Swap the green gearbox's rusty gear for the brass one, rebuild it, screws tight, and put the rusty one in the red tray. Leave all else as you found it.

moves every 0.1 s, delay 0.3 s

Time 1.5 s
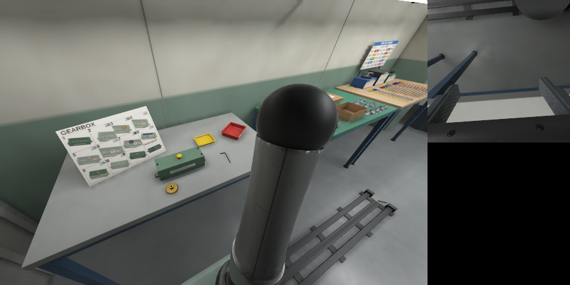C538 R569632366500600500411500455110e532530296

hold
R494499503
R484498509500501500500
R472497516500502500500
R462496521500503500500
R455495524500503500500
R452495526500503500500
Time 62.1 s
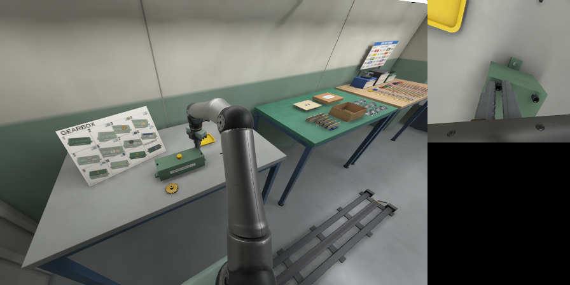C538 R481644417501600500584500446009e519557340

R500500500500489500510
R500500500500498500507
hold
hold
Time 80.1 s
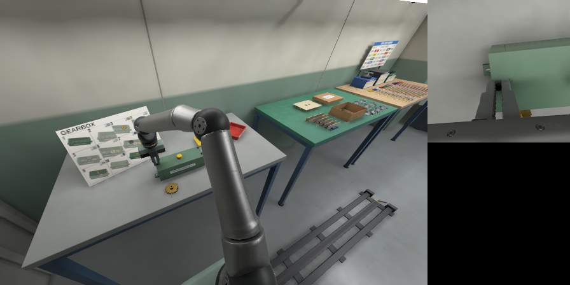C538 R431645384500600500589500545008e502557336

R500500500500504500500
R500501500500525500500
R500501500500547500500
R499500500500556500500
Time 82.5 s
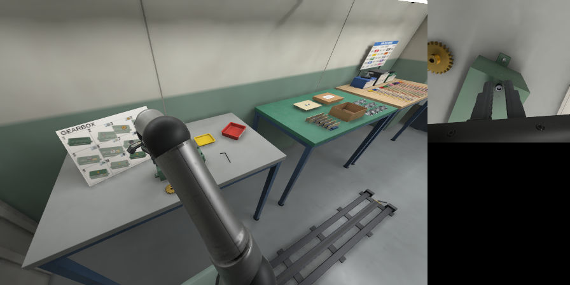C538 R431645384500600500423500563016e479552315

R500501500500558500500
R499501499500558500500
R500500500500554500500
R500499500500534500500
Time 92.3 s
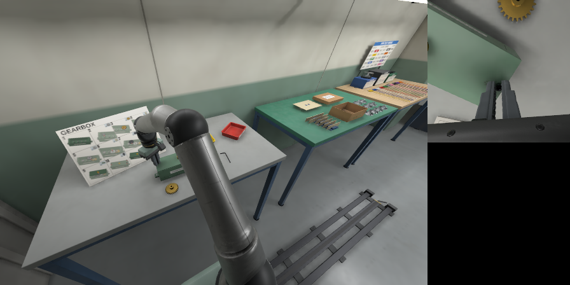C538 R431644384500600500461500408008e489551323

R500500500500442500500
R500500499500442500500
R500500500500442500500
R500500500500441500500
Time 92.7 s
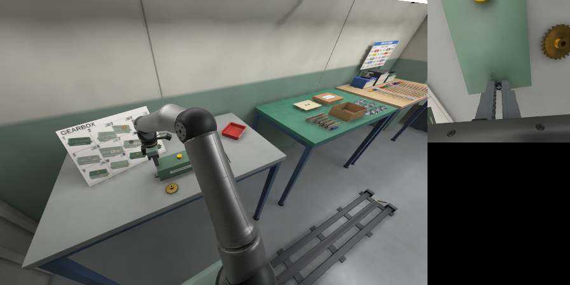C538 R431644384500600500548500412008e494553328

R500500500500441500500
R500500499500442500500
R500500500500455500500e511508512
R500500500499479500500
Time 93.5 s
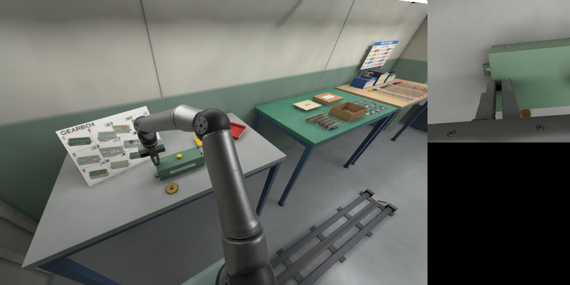C538 R431644384500600500590500545008e503558337

R500501499500513500500
R500501499500537500500
R499500500500553500500
R500499500500558500500
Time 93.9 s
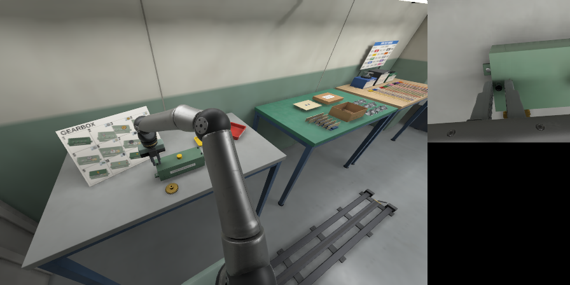C538 R431644384500600500589500545016e503558337

R500500500500558500500
R500500500500558500500
R500500500500558500500
R500500500500558500500
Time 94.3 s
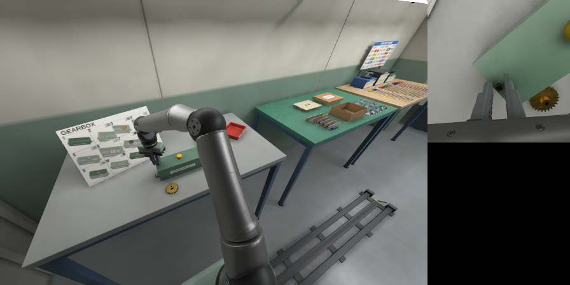C538 R431644384500600500597500476016e499555333

R500499500500558500500
R500499500500559500500
R500500500500558500500
R500501500500558500500
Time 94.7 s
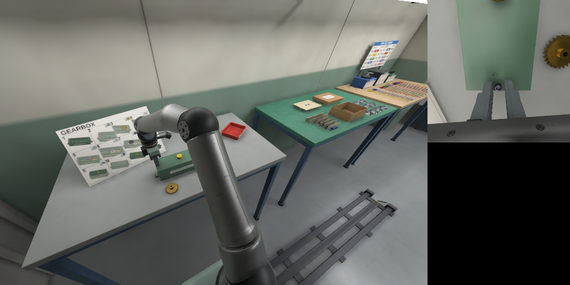C538 R431644384500600500543500410016e494553328

R500500500500558500500
R500500500500558500500
R500500500500545500484
R500500500500521500500
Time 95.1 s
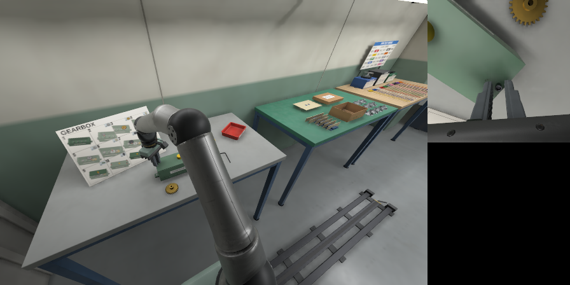C538 R431644384500600500456500410016e489551323

hold
hold
R500500500499487500500
R500500500500463500500
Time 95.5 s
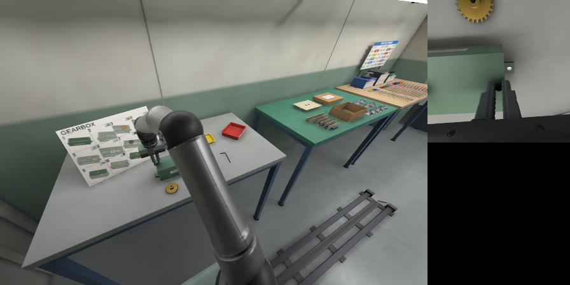C538 R431644384500600500411500454008e486551320

R500500500500447500500
R500500500500442500500
R500500500500441500500
R500500500500442500500
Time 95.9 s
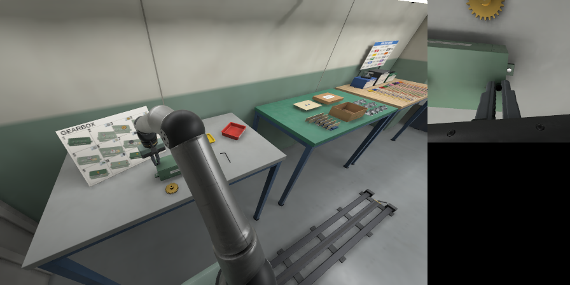C538 R431644384500600500426500432008e487551322

R500500500500442500500
R500500500500442500500
R500500500500442500500
R500500500500442500500
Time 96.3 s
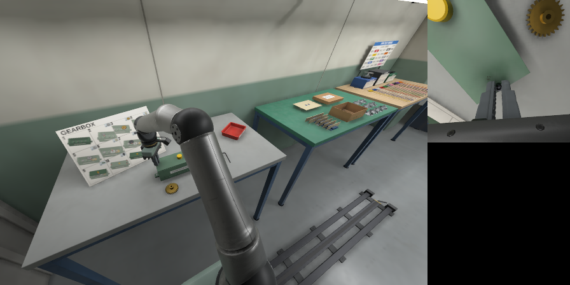C538 R431644384500600500506500400008e492552326

R500500499500442500500
R500500499500442500500
R500500500500442500500
R500499500499442500500
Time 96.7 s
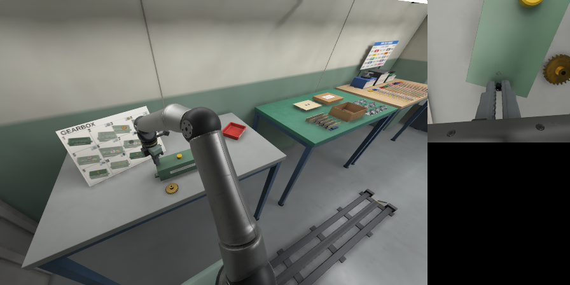C538 R431644384500600500582500442008e497554331

R500498500500456500500
R500499500500479500500
hold
hold
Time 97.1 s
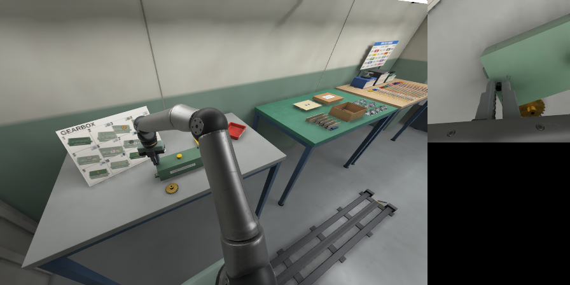C538 R431644384500600500596500527008e502557335

hold
R500500500500500500513
hold
hold
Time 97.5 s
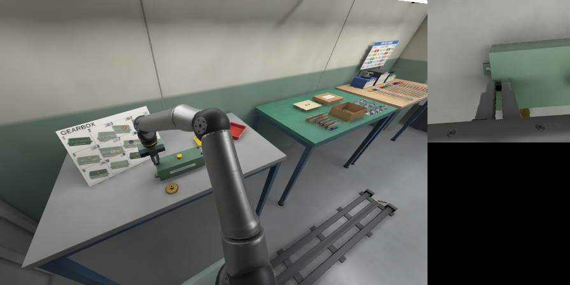C538 R431644384500600500589500545008e503557336

hold
R500495500500502500500
R501485501500506500500
R505483503500519500523
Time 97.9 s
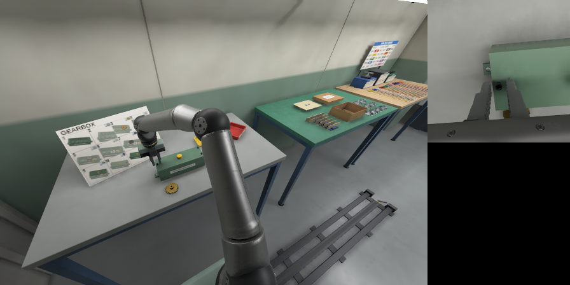C538 R431644384500600500589500545021e503557336

R511489505500537500500
R515496507500548500500
R516499508500552500500
R516500508500553500500
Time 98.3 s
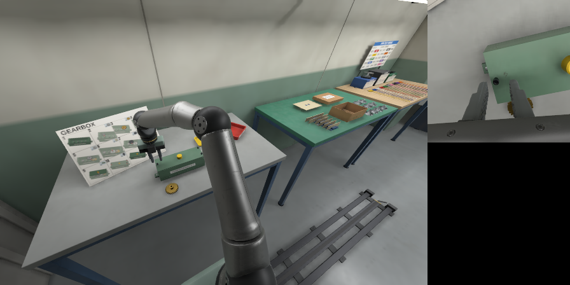C538 R433638385500600500597500524043e503555334

R515500507500553500500
R515500507500552500500
R515500508500552500500
R515500508500552500500
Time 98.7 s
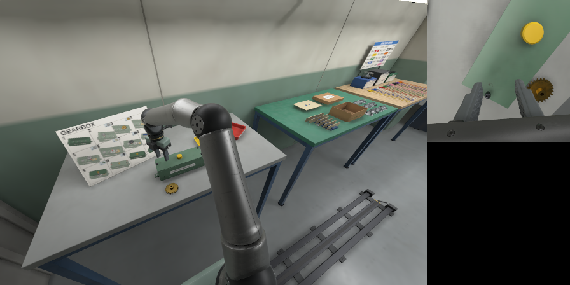C538 R440638388500600500585500448044e503551330

R516500508500552499500
R516500507500553499500
R515501507500553500500
R515500508500552500500
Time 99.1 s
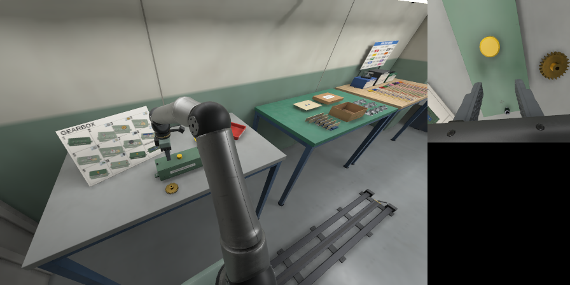C538 R445638391499600500531500405044e502549327

R515500508500552500500
R514504507500548500500
R512511505500539500500
R507516504500526500500
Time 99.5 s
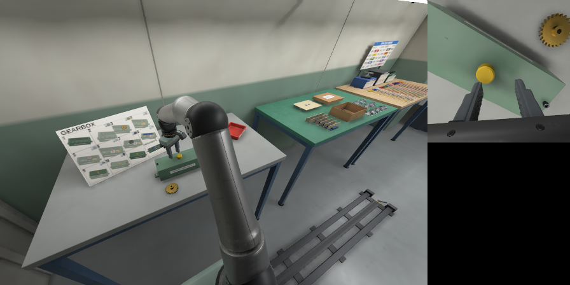C538 R453638395500600500444500417044e500548324

R503515502500512500500
R501511500
hold
hold
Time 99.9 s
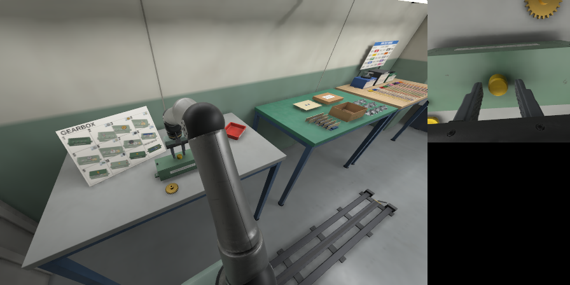C538 R457643397500600500411500455044e498548324

hold
R499500500500500500460
R499500500500500500460
R500500500500500500460
R500500500500500500490
